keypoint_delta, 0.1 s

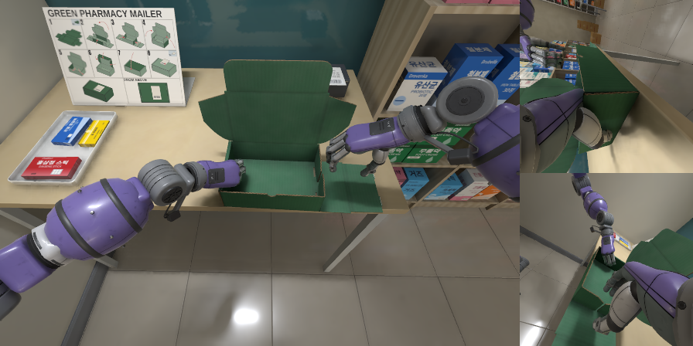R 200 407 308, -5 100 4, -97 -6 22, 52, tips 15 13 125, 21 80 125, 4 80 126, -13 81 122. L -89 514 376, -4 69 73, -100 -3 -2, 4, tips 13 -41 122, 21 -59 124, 4 -61 124, -13 -61 122. Base. Head 0 54. Camera 545, 0 81 59, 100 0 0

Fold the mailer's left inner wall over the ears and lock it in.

R547512482496502493490498503t500500500m500501500r500500500 L500500499506500501497500500t501492497i500504499m500502499r500501500 E501500
